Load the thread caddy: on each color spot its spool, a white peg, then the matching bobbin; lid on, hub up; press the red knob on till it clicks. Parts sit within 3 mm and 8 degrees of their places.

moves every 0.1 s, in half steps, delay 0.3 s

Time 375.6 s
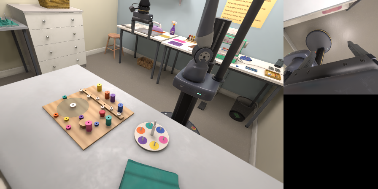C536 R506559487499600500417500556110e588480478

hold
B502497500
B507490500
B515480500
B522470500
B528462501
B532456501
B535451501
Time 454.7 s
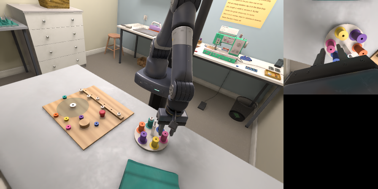C536 R544621353500600500400500496039e541500412

R450426529500514500500
R432436538500518500500
R419454544500522500500
R413472551500526500500
R409486551500526500500
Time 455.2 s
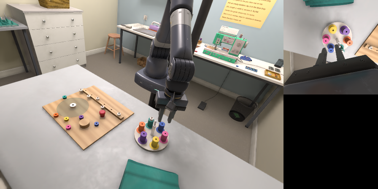C536 R535602357500600500400500505029e536490426

R407496552500526500500
R409508551501526502500
R411520550501526502500
R417538546500524500500
R425554543500520500500
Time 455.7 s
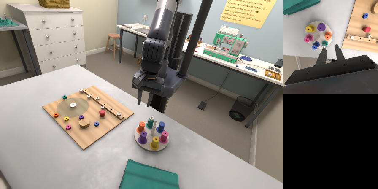C536 R511597370501600500404501528029e527486435

R443566533501516502500
R461572524501512502500
R480564513
R490552507498502501500
R495536503
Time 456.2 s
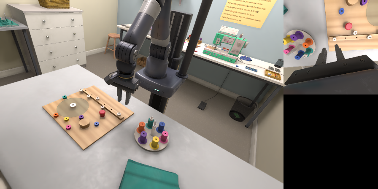C536 R492610381500600500411500546029e517490431

R499522503
R501510502
hold
hold
hold
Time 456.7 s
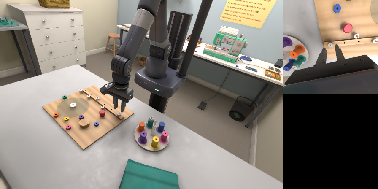C536 R490621382500600500412500548029e513494426

hold
R498512501
R498524501
R500530500
R501528502
R501522502
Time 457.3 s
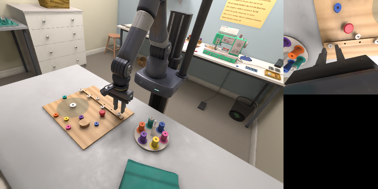C536 R490624382500600500412500548029e512496424

R499514503500500500482
hold
R498502501
hold
R501500502
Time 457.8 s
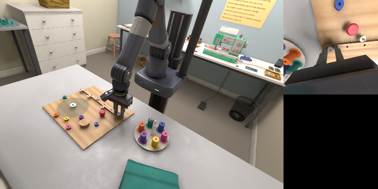C536 R490630382500600500412500548017e510499421

R501500502500500500494
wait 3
R500486500
R501470502
R504452499
R512442499500498500500
R532434493500490500500
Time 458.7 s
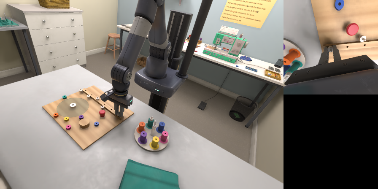C536 R490627382500600500412500548016e511497423

R553436486500484500500
R575448479500478500500
R589466474500474500500
R597480472500472500500
R598490471501472497500
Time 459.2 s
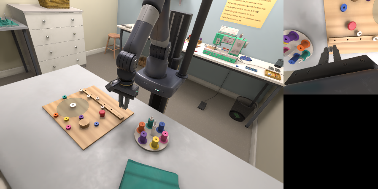C536 R501611379499600500407500538016e522489431

R598498471501472497500
R595502473499472498500
R589508474499474498500
R578516477499476498500
R558524483500482500500
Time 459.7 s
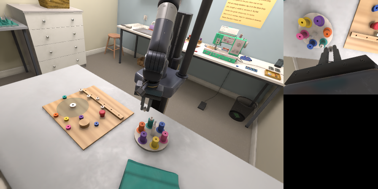C536 R525608371500600500401500515016e534489429

R538530489500490500500
R518526495499494498500
R507518500
R501508502
R499504503
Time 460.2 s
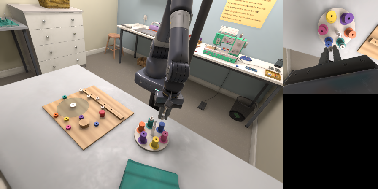C536 R542614366500600500400500498016e540493422

hold
hold
R498498501
hold
hold
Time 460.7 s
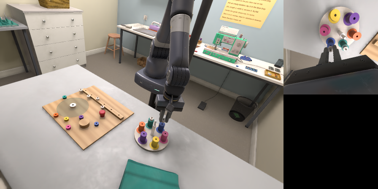C536 R542616366500600500400500497016e540493421

hold
R499500503
R499504503
R499508503
R499510503
R499510503
R498510501
R498510501
R498510501
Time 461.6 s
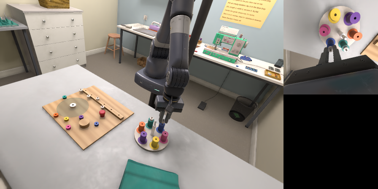C536 R542618366500600500400500497016e540494420

R499510503
R499506503
hold
hold
R498498501
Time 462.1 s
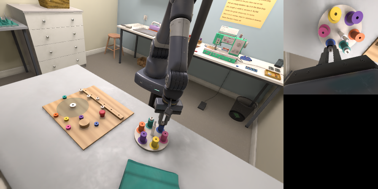C536 R542621366500600500400500497016e540495418

hold
hold
hold
R499500503500500500513
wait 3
R498496501
R500484500
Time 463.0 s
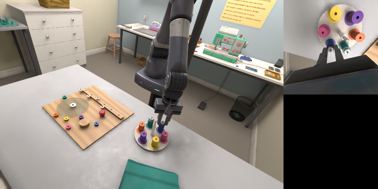C536 R542621366500600500400500497029e540496418

R498470501
R488458508500504500500
R472454516500510500500
R447462528500516500500
R425476538500522500500
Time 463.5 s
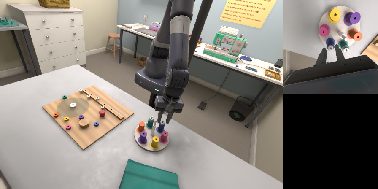C536 R540615367500600500400500500029e540493422

R411490547500528500500
R407496548500530500500
R405498549500530500500
R404498547501530502500
R405500549501530502500
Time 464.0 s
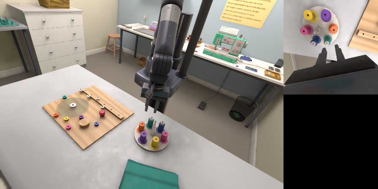C536 R521610377501600500402501520029e531488431

R404500547501530502500
R402500548500530500500
R405500549500530500500
R405500549501530502500
R404500547501530502500
